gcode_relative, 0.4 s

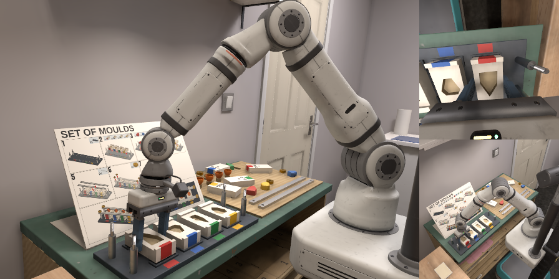R 392 428 921, -1 7 -100, -2 100 7, 59. Base. Camera -123 848 1286, 64 -75 -18, -75 -66 6

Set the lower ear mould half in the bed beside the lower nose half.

G91 G1 X-0.1 Y-0.2 Z-6.9 A0.0 B0.0 C0.0 S52.8
